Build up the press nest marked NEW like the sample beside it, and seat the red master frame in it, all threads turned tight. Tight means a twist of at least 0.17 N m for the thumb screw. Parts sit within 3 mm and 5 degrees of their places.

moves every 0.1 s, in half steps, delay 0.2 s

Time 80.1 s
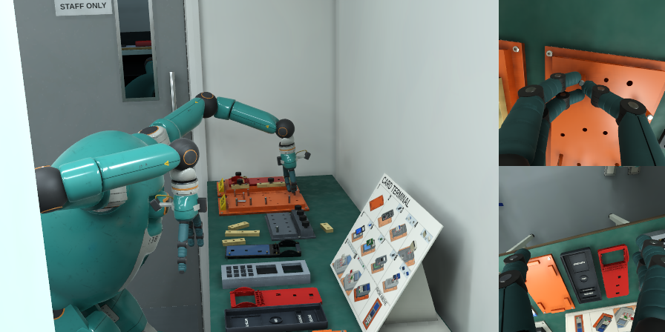C515 R461638584500600500513500599126t500425646i512574647m488574647e396587548 L534669808510599510514509401000t500508645i512491647m488497644e458588810

L499470496t500506500i500495500m500493501
L495470479m500492502
L491480457499502502500m500493502
L489490431499504502500t500502501m500495502
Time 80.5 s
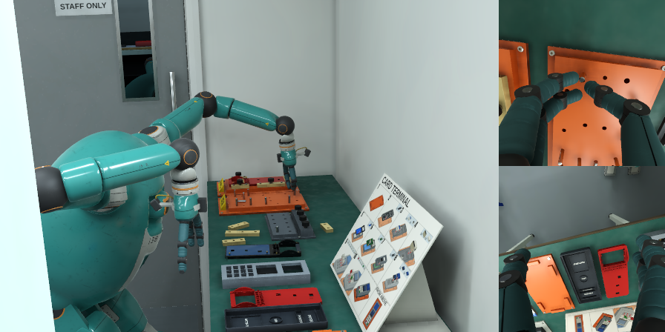C515 R461638584500600500513500599126t500425646i512574647m488574647e396587548 L534665807510599510514509401006t500513644i512487646m488493644e457588810

L483498409500506502500m500497501
L478500398500506500500e512488489
L477500394498504500500e517486485
L477500394499504502500e524488481
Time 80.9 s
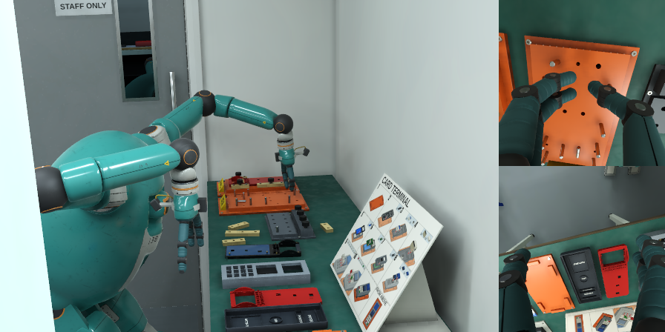C515 R461638584500600500513500599126t500425646i512574647m488574647e396587548 L532663794510599510512509401014t500517645i512485647m488486646e457587810

L478502396499506502500m500499500e533488475
L478502396497506503500e534488473
L479500394496506501500e539488467
L477502394498506500500e543486460
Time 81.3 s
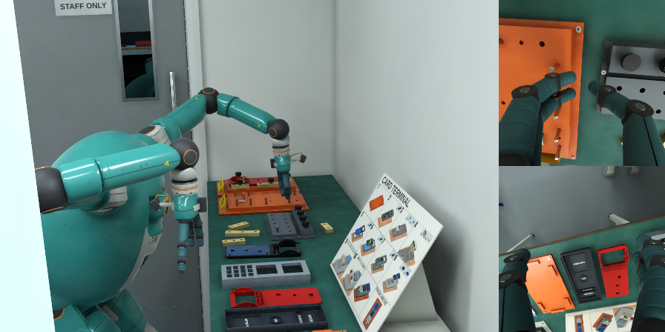C515 R461638584500600500513500599126t500425646i512574647m488574647e396587548 L527663771509599509508508401015t500517646i512485647m488485646e462584805

L477502394499506502500e546482453
L477502394499506502500
L478502396499506502500
L478502398499506502500
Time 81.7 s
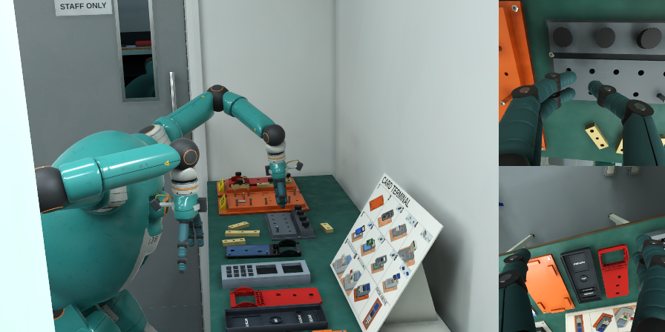C515 R461638584500600500513500599126t500425646i512574647m488574647e396587548 L522663748509599508503507400015t500517646i512485647m488484646e472580797

L480502404
L482504420498504500500e534492446
L487510439496504501500e526494454
L493524465
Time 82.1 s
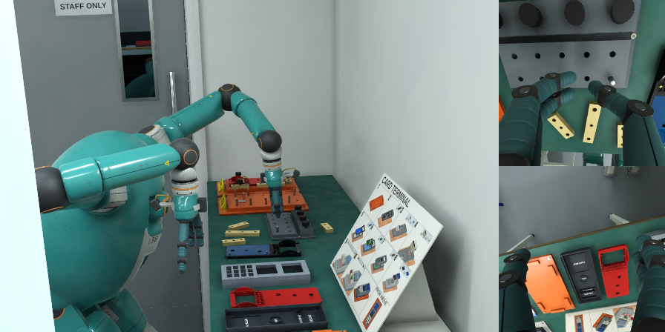C515 R461638584500600500513500599126t500425646i512574647m488574647e396587548 L517663726508599507500507400015t500517646i512485647m488484646e482579784

L498536486
L500536498
L500526500
L498514500
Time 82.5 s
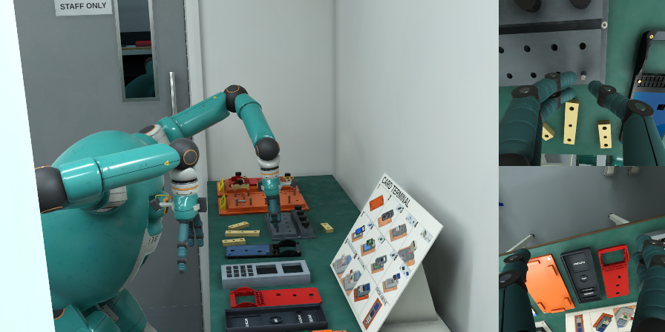C515 R461638584500600500513500599126t500425646i512574647m488574647e396587548 L516668717507600506498506400015t500517646i512485647m488484646e487579777

hold
L500500502
hold
hold
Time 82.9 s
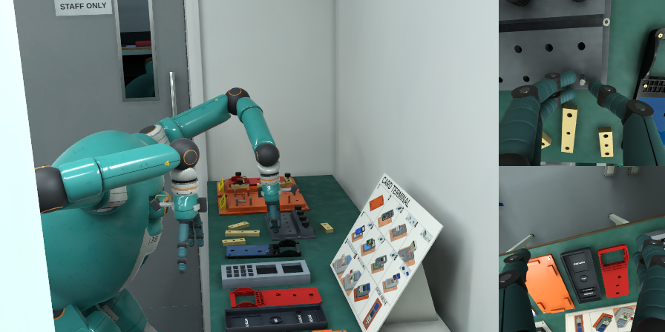C515 R461638584500600500513500599126t500425646i512574647m488574647e396587548 L515672717508600506498506400015t500517646i512485647m488484646e487581776

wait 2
L501500498500502502500t500496500i500504500m500504500
Lt500495500i500505500
Lt500495500i500505500m500504500
Lt500495500i500506500m500505500
Lt500495500i500506500
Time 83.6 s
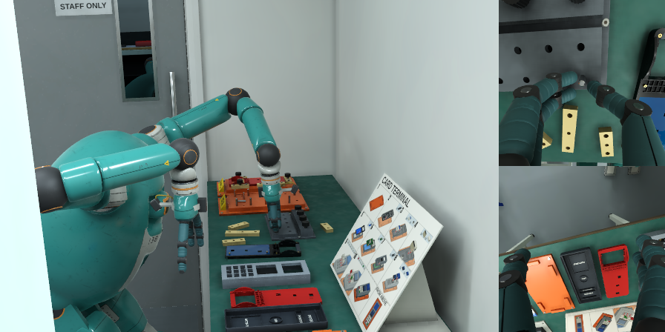C515 R461638584500600500513500599126t500425646i512574647m488574647e396587548 L516672717507600506497506400010t500514646i512487647m488487646e488581776

Lt500495500i500506500m500505500
Lt500500499i500501499m500505500
Lt500501499i500500499m500505500
Lt500495498i500506498m500501499
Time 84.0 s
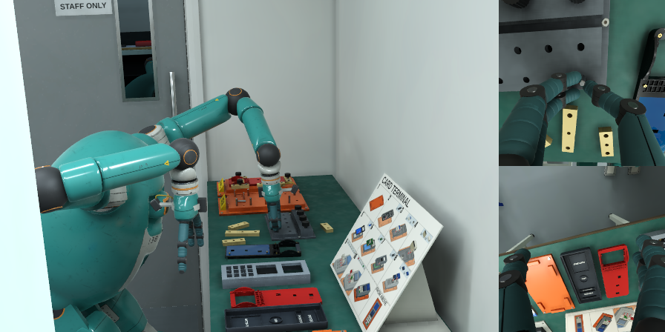C515 R461638584500600500513500599126t500425646i512574647m488574647e396587548 L516672717507600506497506400002t500510646i512491648m488491646e488581776

Lt500491497i500508497m500502498
L500498500t500489496i500510496m500503497
L500484500
L500466502i500510496m500502499
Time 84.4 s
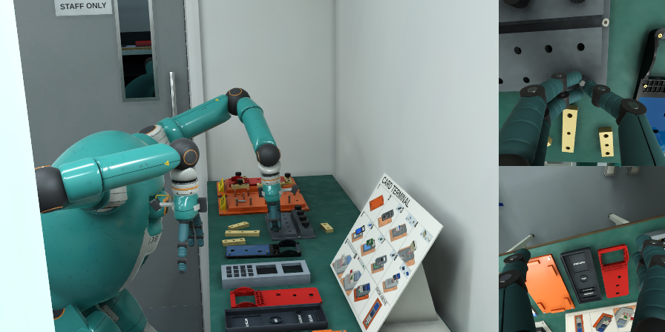C515 R461638584500600500513500599126t500425646i512574647m488574647e396587548 L516672717507600506497506400000t500508645i512491647m488495645e488581776

L501450506t500493497i500511496
L504444516502498500500
L512460540502496500500
L519482565500492500500e468496545
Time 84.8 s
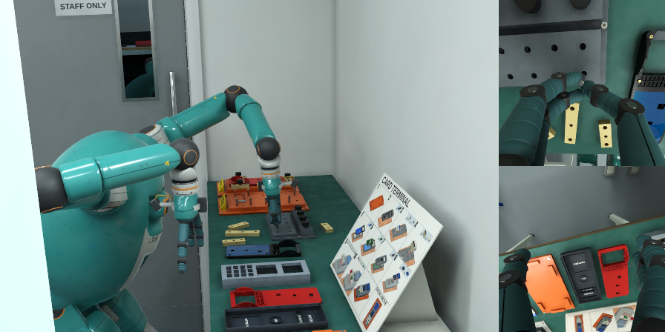C515 R461638584500600500513500599126t500425646i512574647m488574647e396587548 L516664718507600506497506400000t500508645i512491648m488497644e485577779

L524494587500490500500e462500553
L527498598501490498500
L528500602501490498500
L528500602502488500500
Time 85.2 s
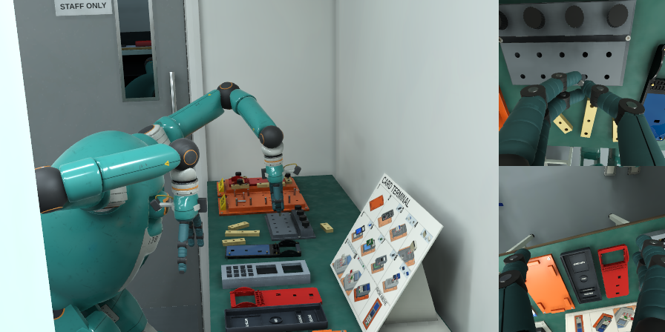C515 R461638584500600500513499599126t500425646i512574647m488574647e396587548 L519660730507600506502506400000t500508645i512491648m488497644e479577787

L528500602502488500500
L528500602502488500500
L528500602502490500500e467508531
L528500600501490498500e471506524
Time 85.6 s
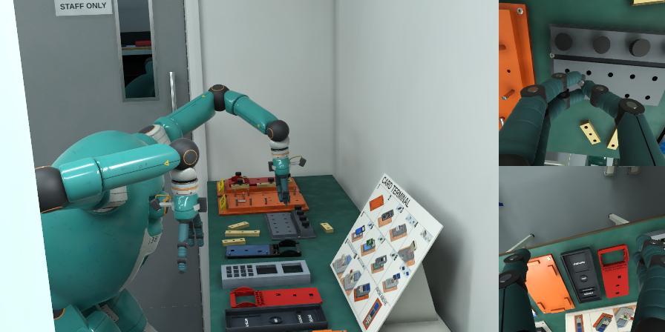C515 R461638584500600500513499599126t500425646i512574647m488574647e396587548 L526660755507599507512507401000t500508645i512491648m488497644e468582800

L528500600501488498500
L525500597502488500500
L522498585502490500500
L520502569502494500500
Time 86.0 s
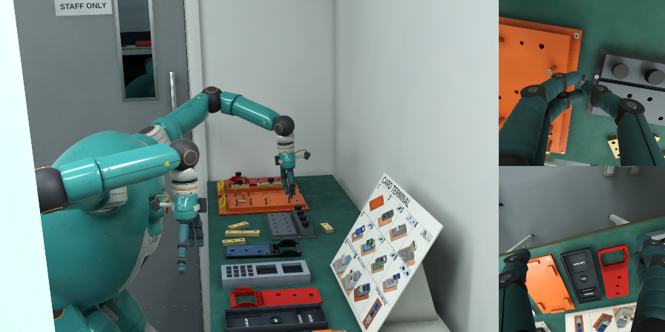C515 R461638584500600500513500599126t500425646i512574647m488574647e396587548 L531660775507599508519507402000t500508645i512491648m488497644e464583804

L514516546502496500500
L508528525
L502532510502498500500
L500526502
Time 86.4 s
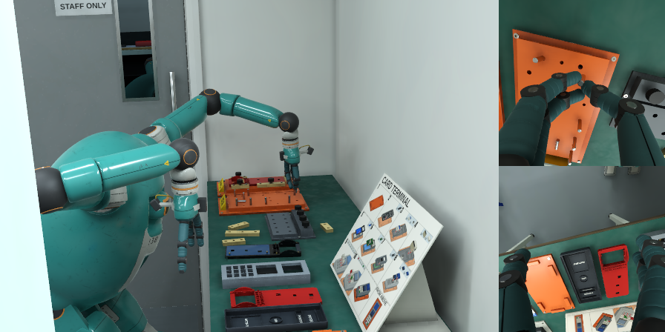C515 R461638584500600500513500599126t500425646i512574647m488574647e396587548 L535662791506599510524508403000t500508645i512491648m488497644e463586806

L500514500
L500504500500500498500i500512495
hold
hold
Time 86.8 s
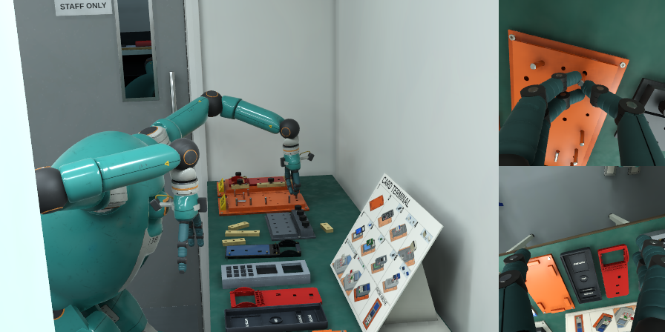C515 R461638584500600500513500599126t500425646i512574647m488574647e396587548 L536666791507599510525508404000t500508645i512491648m488497644e464587806

L503504497504512499500
L503506495508522498500
L501506496508516498500
L500506500
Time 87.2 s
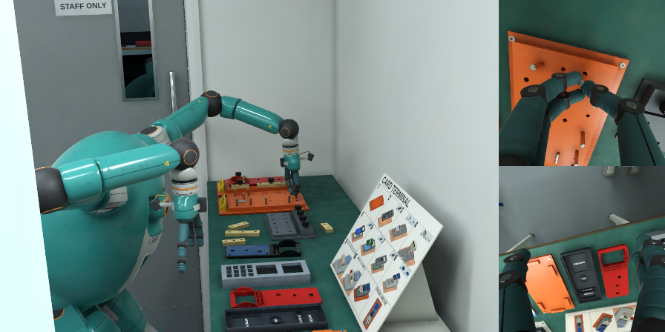C515 R461638584500600500513500599126t500425646i512574647m488574647e396587548 L536667791508599511522509403000t500508645i512491648m488497644e463587806

L498508500
L498506500
L500506500
L500506500
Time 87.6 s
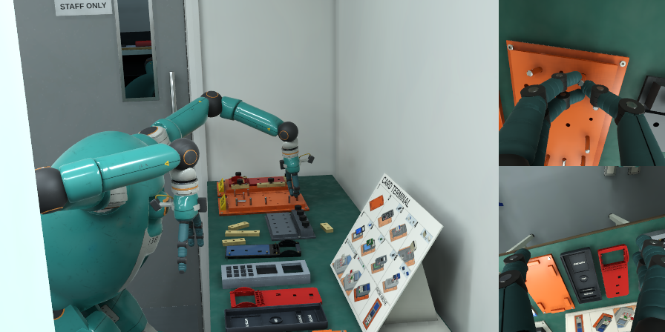C515 R461638584500600500513500599126t500425646i512574647m488574647e396587548 L536668791510599514515512402000t500508645i512491648m488497644e463587806

L500506500
hold
hold
L500504500t500495498i500509496
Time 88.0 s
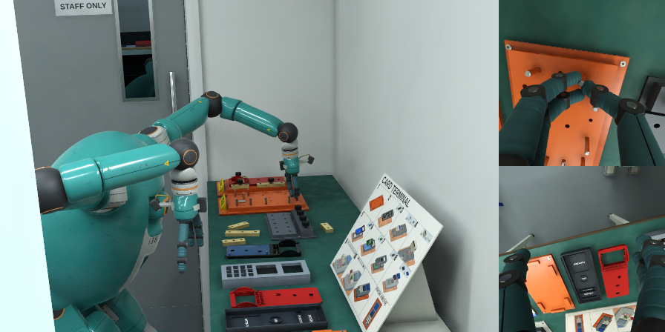C515 R461638584500600500513500599126t500425646i512574647m488574647e396587548 L536669791510599514515512402000t500508645i512492648m488497644e464587806

L500502500t500498500i500503499m500501500
L500500500t500501500i500499500m500499500e498492499
L500496500t500502500i500498500m500497500
L500484498t500503500i500497500m500496500
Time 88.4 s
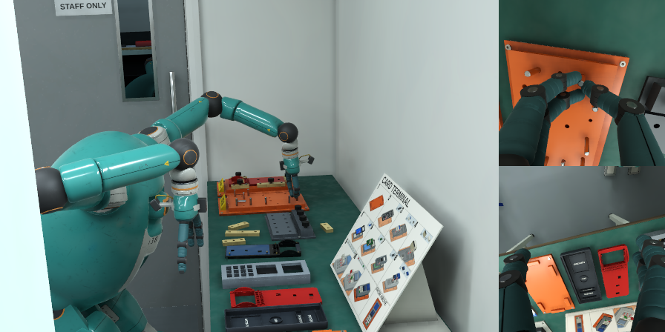C515 R461638584500600500513500599126t500425646i512574647m488574647e396587548 L536669791510599514515512402000t500508645i512491648m488497644e464587806

L497470497t500504499i500496499m500495500
L484470486498498500500t500507500i500493499m500492501
L470480471498492500500t500504500i500497499m500494502
L453490452497486503500t500510500i500491499m500487502
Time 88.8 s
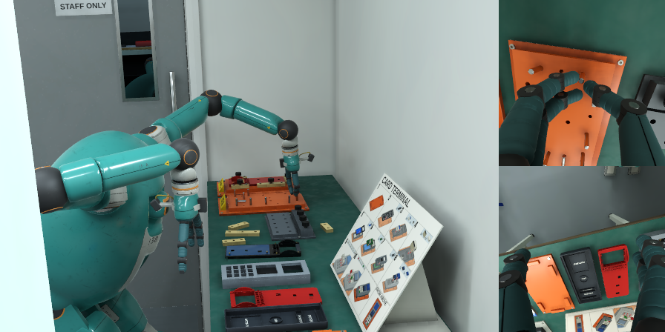C515 R461638584500600500513500599126t500425646i512574647m488574647e396587548 L535664790510599513515512402005t500512645i512488647m488493644e462585806

L437496440497484505500t500511500i500490499m500486501
L429500431497482503500t500510500i500491500m500488501
L426500428495480503500
L426502428495480505500
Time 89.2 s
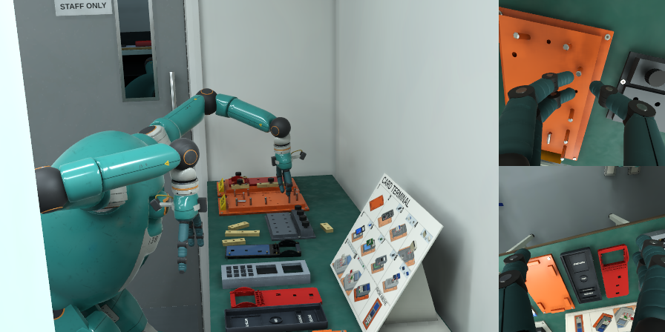C515 R461638584500600500513500599126t500425646i512574647m488574647e396587548 L526663781507599512523510403022t500521645i512480646m488482646e459585808

L426502428495480505500e498490499
L428502428493480504500m500499500
L427500426493480504500
L426502428495480503500
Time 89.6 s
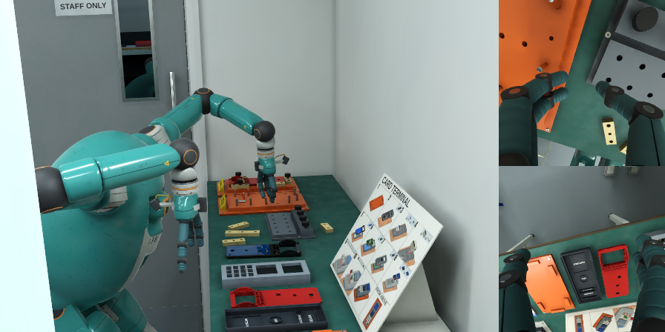C515 R461638584500600500513500599126t500425646i512574647m488574647e396587548 L510663765503599510537508407034t500526645i512475647m488475647e457584809

L426500430495480503500
L431500433493482504500
L437502438495484503500e522484480
L451512453495486503500
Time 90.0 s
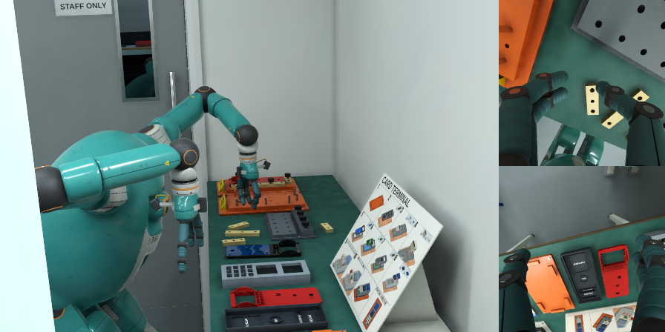C515 R461638584500600500513500599126t500425646i512574647m488574647e396587548 L494663749500600506550505414034t500526645i512475647m488475647e459583807

L467522467497490503500
L483526484
L495524495
L500516500
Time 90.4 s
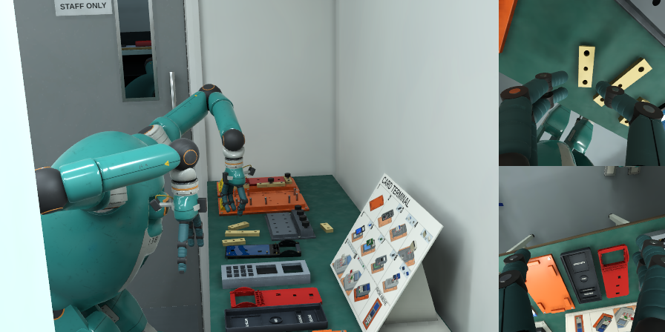C515 R461638584500600500513500599126t500425646i512574647m488574647e396587548 L483665738498600503559504419034t500526645i512475647m488475647e464581803

hold
L500500500
hold
L500500500
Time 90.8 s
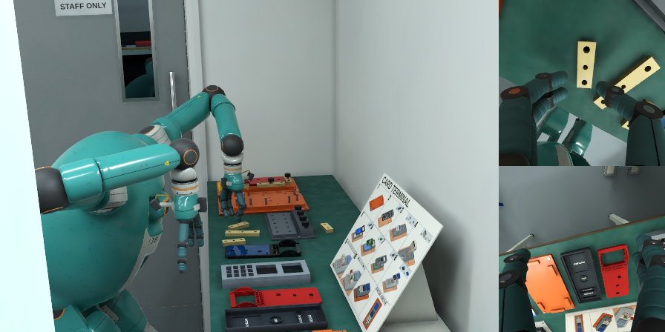C515 R461638584500600500513500599126t500425646i512574647m488574647e396587548 L482669738497600503559504419034t500526645i512475647m488475647e466582802

L502510500500500498500
L504522499
L501530498
L501532498
L502526500500498498500
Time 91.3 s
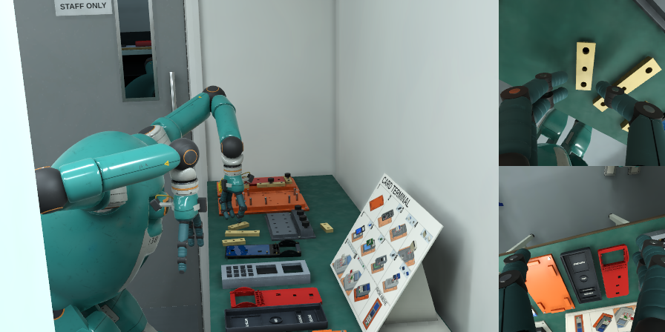C515 R461638584500600500513500599126t500425646i512574647m488574647e396587548 L482671738498600503559503419034t500526645i512475647m488475647e466582802

L500518500
L500510500
hold
L500500500
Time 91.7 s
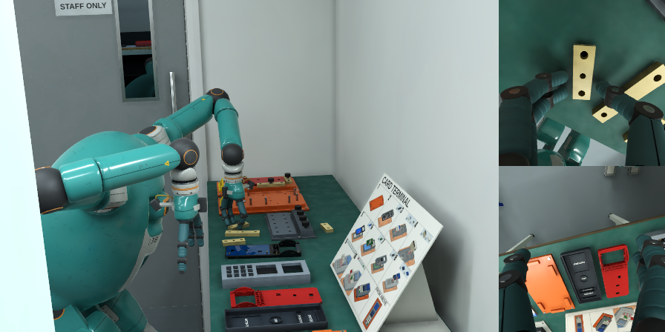C515 R461638584500600500513500599126t500425646i512574647m488574647e396587548 L482677737499600503560503420034t500526645i512475647m488475647e469584801

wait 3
Lt500495500i500505500m500505500
hold
Li500505500m500505500
Lt500495500i500505500m500505500
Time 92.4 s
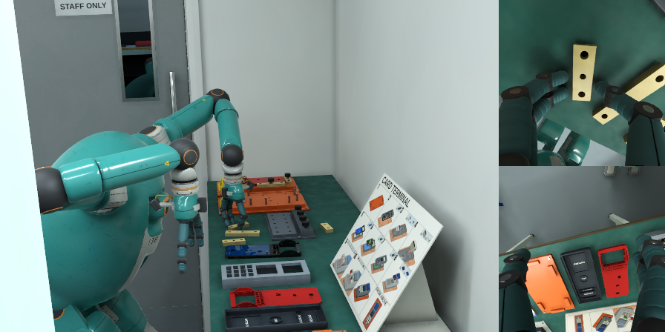C515 R461638584500600500513500599126t500425646i512574647m488574647e396587548 L483677737499600503560503420030t500524645i512477647m488476647e469584801

Lt500495500i500505500m500505500
Lt500495500i500505500m500505500
Lt500494498i500505498m500505498
Lt500481491i500515494m500515494
Lt500469483i500524489m500524489
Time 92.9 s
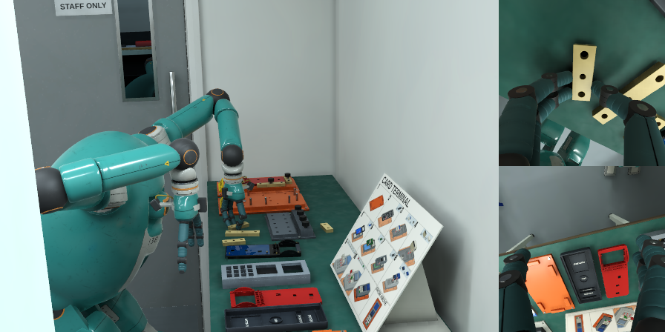C515 R461638584500600500513500599126t500425646i512574647m488574647e396587548 L482677737499600503560503420021t500520646i512482647m488482647e469584801

Lt500466480i500527487m500527487
L500490500i500528487m500528487
L500476500500500502500
L503456503500502502500i500528486e480480509
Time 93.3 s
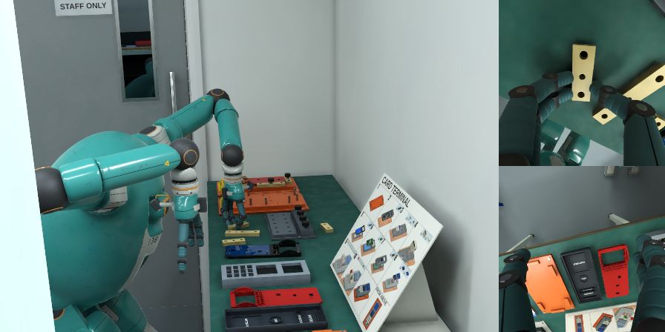C515 R461638584500600500513500599126t500425646i512574647m488574647e396587548 L483677737499600503560503420018t500517645i512483646m488482646e469584801

L506436509e467478517
L517438525500506500500e457488525
L532458545500510502500
L549478564500514502500
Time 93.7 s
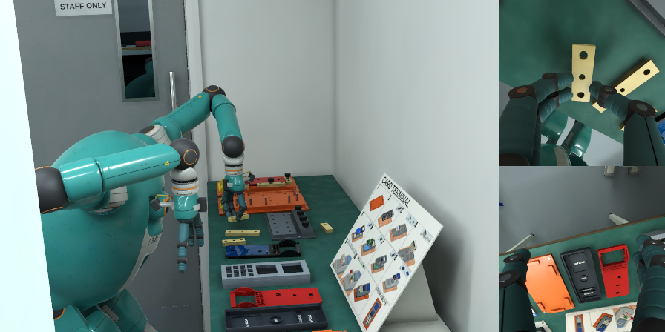C515 R461638584500600500513500599126t500425646i512574647m488574647e396587548 L484666739498600502558503419017t500517644i512483646m488482646e462581804

L559492578500518500500
L563500585502520500500
L565500587502520500500
L565500585502520500500
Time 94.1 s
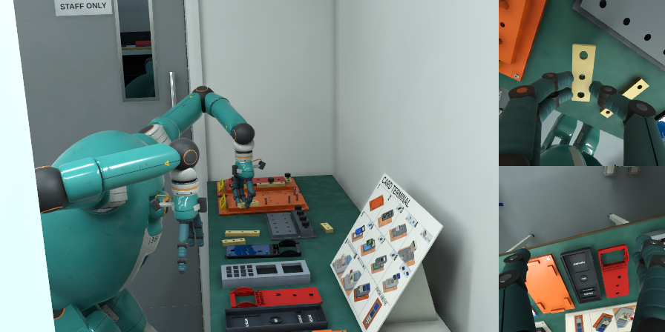C515 R461638584500600500513500599126t500425646i512574647m488574647e396587548 L493662751497600502550503414017t500517644i512483646m488482646e455583810

L565500585502520500500
L563500585500520500500
L563500585500520498500
L565500585501520498500
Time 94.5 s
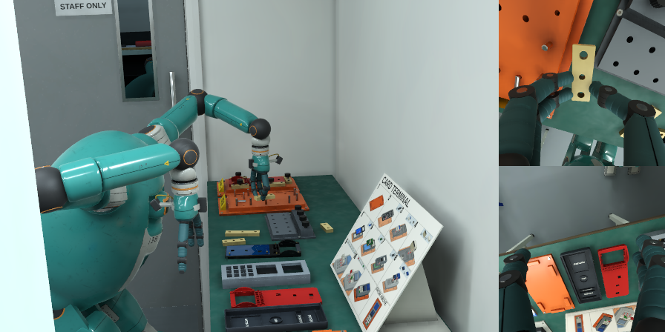C515 R461638584500600500513500599126t500425646i512574647m488574647e396587548 L507662770498600503537504407017t500517644i512483646m488482646e451586812

L564500583502520500500e522496488
L564500581502520500500e529494484
L564498581501520498500e532494481
L556500574500518500500e534500481
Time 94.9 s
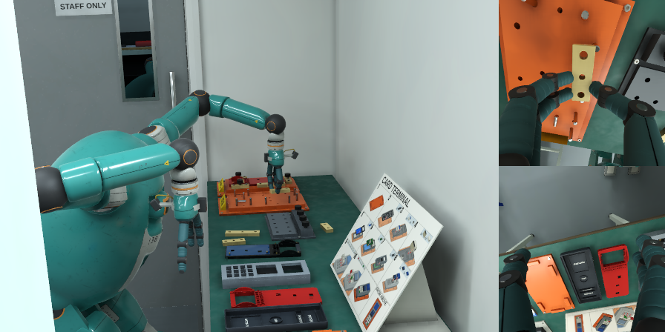C515 R461638584500600500513500599126t500425646i512574647m488574647e396587548 L520662788498600503523503403017t500517644i512483646m488482646e454586811

L547500564500514500500
L535504547502510500500
L524508529501508498500
L512508515
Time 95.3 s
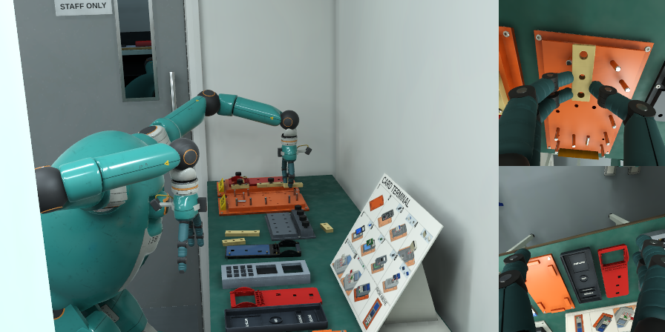C515 R461638584500600500513500599126t500425646i512574647m488574647e396587548 L533662804498600503511503401017t500517644i512483646m488482646e461586807

hold
hold
hold
hold
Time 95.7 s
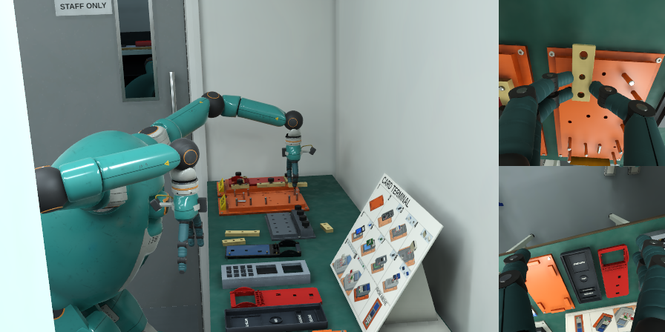C515 R461638584500600500513500599126t500425646i512574647m488574647e396587548 L536663808499600504507504400017t500517644i512483646m488482646e464588806

hold
L500500502
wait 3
L499506496
L499510494501500498500
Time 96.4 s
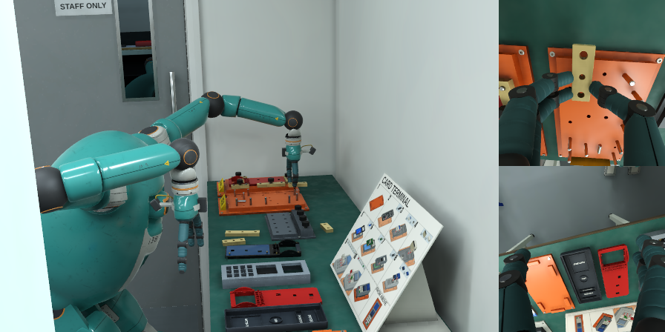C515 R461638584500600500513500599126t500425646i512574647m488574647e396587548 L536663809500600504507504400017t500517644i512483646m488482646e464588806

L499514496
L500514498
L500514498
L500518498t500469482i500529486m500529486
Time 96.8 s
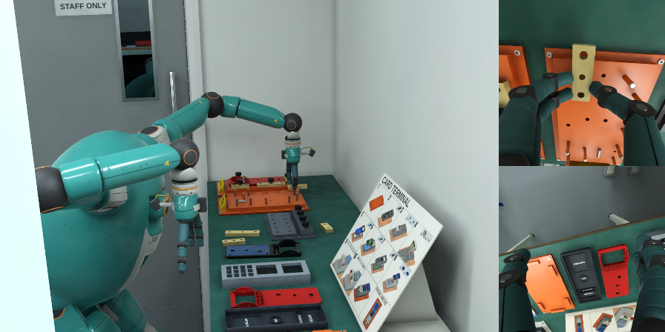C515 R461638584500600500513500599126t500425646i512574647m488574647e396587548 L536665808501600504508504400017t500517644i512483646m488482646e463588806

L500522500
L500524500
L500526500
L500526500
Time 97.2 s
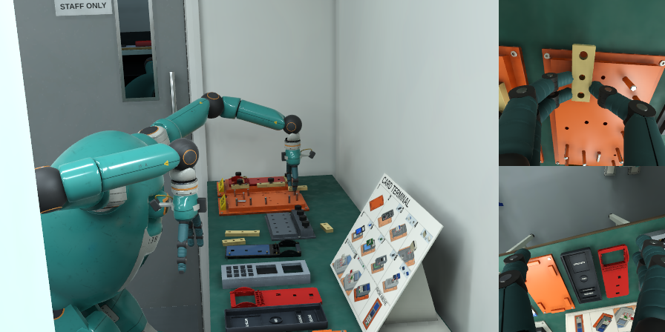C515 R461638584500600500513499599126t500425646i512574647m488574647e396587548 L536667808501600505508504400017t500517644i512483646m488483646e464588806

L500524500t500468481i500528487m500528487
hold
hold
L498524500
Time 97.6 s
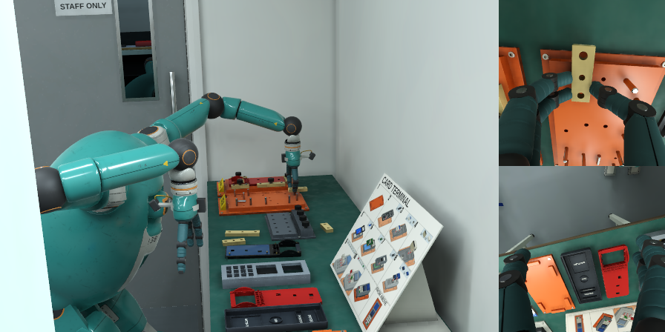C515 R461638584500600501513499599126t500425646i512574647m488574647e396587548 L536668807502600505508505400017t500516644i512482646m488482646e464589806

L498526500
hold
hold
L500502500
L500478500
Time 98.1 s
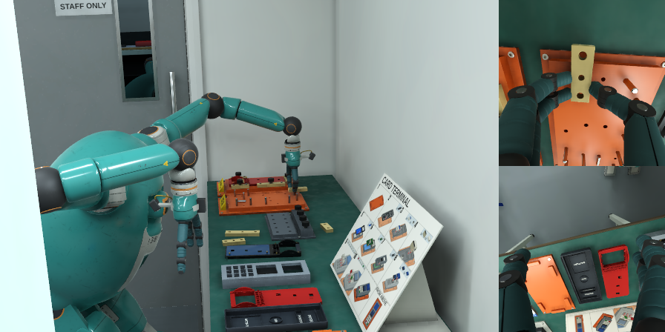C515 R461638584500600501513499599126t500425646i512574647m488574647e396587548 L536668807502600505508505400017t500516643i512482646m488482646e464589806

L501472496
L498474492
L499488488
L502496485
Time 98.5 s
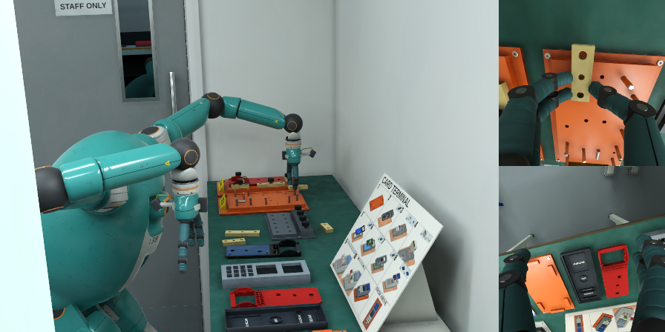C515 R461638584500600500513500599126t500425646i512574647m488574647e396587548 L536665807501600504507504400017t500516643i512482646m488482646e463588806

L505500470
L503500454
L503500448e510490489
L504500450e513488486
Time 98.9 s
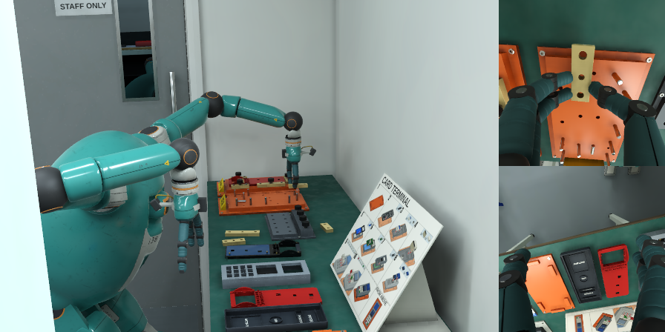C515 R461638584500600500513500599126t500425646i512574647m488574647e396587548 L536663803501600504508504400017t500516643i512482646m488482646e464587806

L502500460
L501502473
L501506487
L499510496
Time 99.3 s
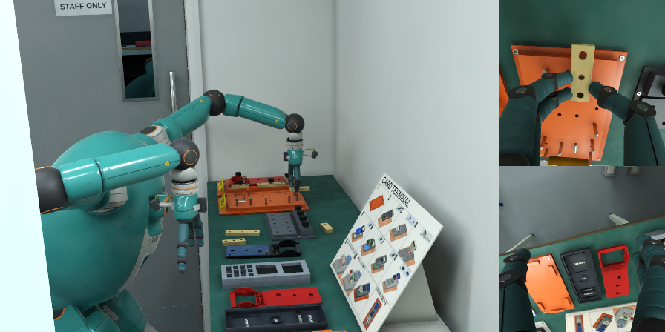C515 R461638584500600500513500599126t500425646i512574647m488574647e396587548 L537663793501600504507504400017t500516643i512482646m488482646e466586804

L500514500
L500514502
L500516502
L500520502
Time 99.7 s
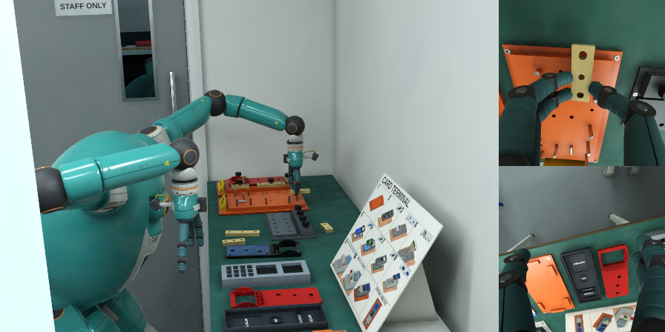C515 R461638584500600500513500599126t500425646i512574647m488574647e396587548 L537665791501600504508504400017t500516643i512482646m488482646e467586803

L499524502
L499526502
L499530502
L498532500
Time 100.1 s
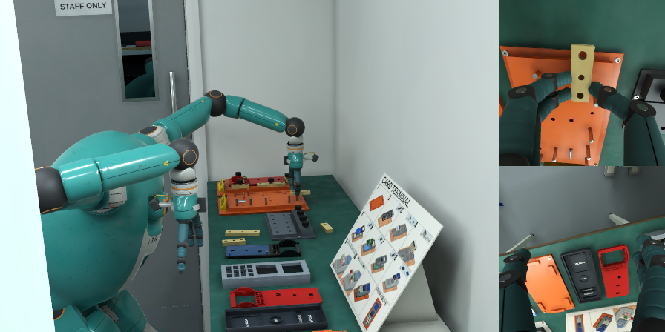C515 R461638584500600500513499599126t500425646i512574647m488574647e396587548 L537666791501600504508504400017t500516643i512482646m488482646e467586803

L499534502
L499534502
L499532502
L499532502
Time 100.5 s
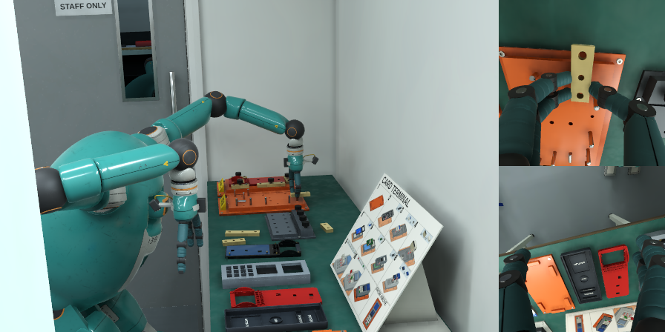C515 R461638584500600501513499599126t500425646i512574647m488574647e396587548 L537668791502600505508504400017t500516643i512482646m488482646e468587803

hold
hold
L499502502
L500478500
L501470498
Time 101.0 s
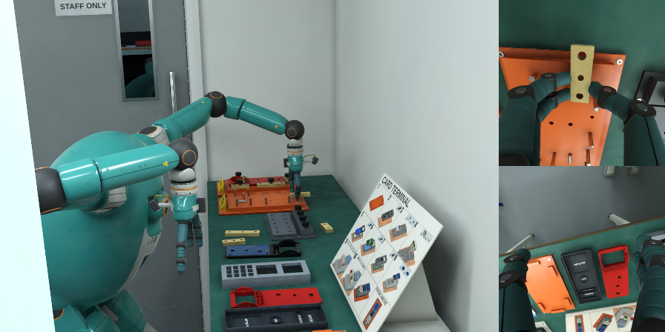C515 R461638584500600501513499599126t500425646i512574647m488574647e396587548 L537668791502600505508505400017t500515643i512481646m488481646e468587803

L497474495
L490488492
L487496489
L479500483
